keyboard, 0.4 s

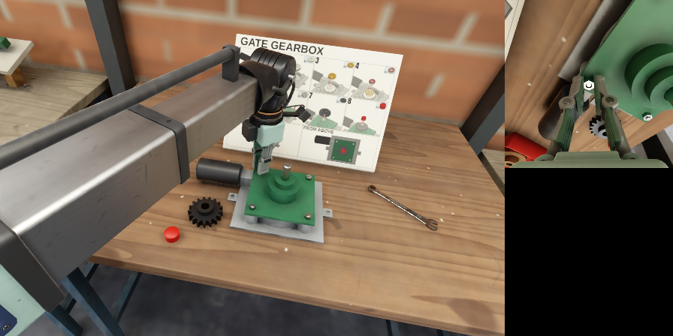R 48 445 496, 0 100 0, 46 0 -89, 12. Base. Camera 512, 4 68 74, 100 -6 0

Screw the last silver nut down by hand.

> e50 x12
